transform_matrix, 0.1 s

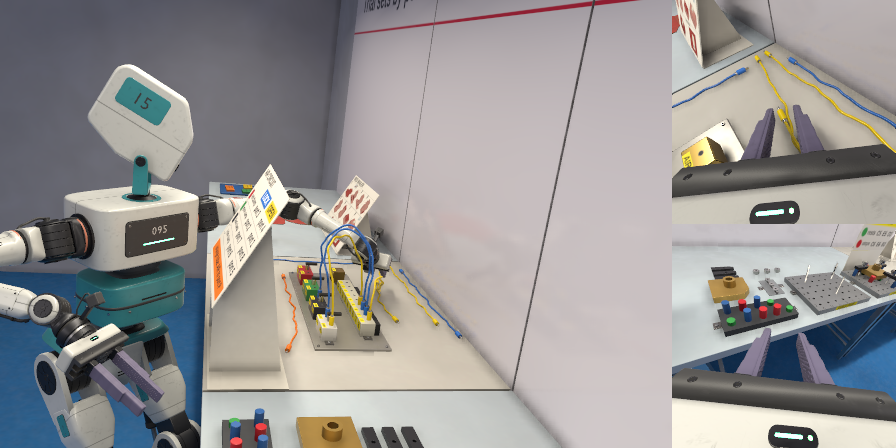R 576 -357 118, 85 23 -47, 26 -96 0, 44. L 382 781 60, -22 79 -57, 96 26 0, 32. Base. Camera 1382 -992 752, -54 80 -25, 80 58 11
right matrix: 0.452 0.264 0.852 0.576 0.125 -0.965 0.232 -0.357 0.883 0.001 -0.469 0.118; gripper: 0.044
left matrix: -0.147 0.965 -0.219 0.382 0.547 0.263 0.794 0.781 0.824 -0.003 -0.567 0.060; gripper: 0.032
base: 0.000 0.000 0.000

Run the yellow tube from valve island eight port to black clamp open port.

right matrix: 0.451 0.263 0.853 0.576 0.125 -0.965 0.231 -0.357 0.884 0.002 -0.468 0.118
left matrix: -0.186 0.938 -0.292 0.372 0.497 0.346 0.796 0.798 0.848 0.003 -0.530 0.052
